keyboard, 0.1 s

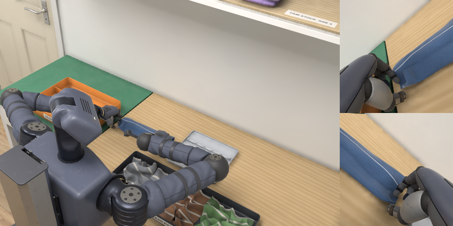R 10 1160 1204, 11 97 22, 45 -25 86, 8, tips 15 31 124, 15 64 125, 6 43 72, -10 40 64, -22 40 56. L -200 1160 1352, 15 97 21, -56 25 -79, 8, tips 15 -30 124, 16 -64 126, 7 -44 72, -10 -40 63, -21 -40 57. Camera 1183, 3 62 78, 100 -5 0

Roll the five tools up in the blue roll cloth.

R> r1 s1 k1 z6 thumb 0 2 0 index 0 -1 0 little 0 0 2 L> a1 r1 k1 z5 index 0 1 0
